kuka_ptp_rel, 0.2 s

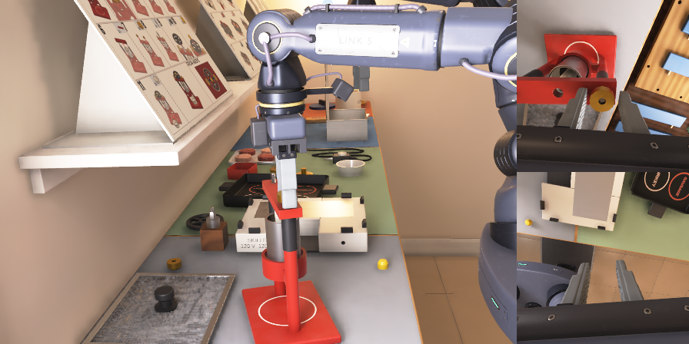R joints -5 7 11 77 -21 101 -2, 401 -247 319, 0 0 -100, 26 -97 0, 32. L joints 9 28 27 66 -32 94 -151, 520 244 237, 0 0 -100, -23 97 0, 39. Torso joints 478. Base. Camera 430 1012 500, 16 -95 -28, -99 -15 -7

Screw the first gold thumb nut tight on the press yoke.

L: PTP_REL {A1 -2.05, A2 -0.91, A3 -3.90, A4 0.76, A5 1.85, A6 -1.27, A7 21.26}
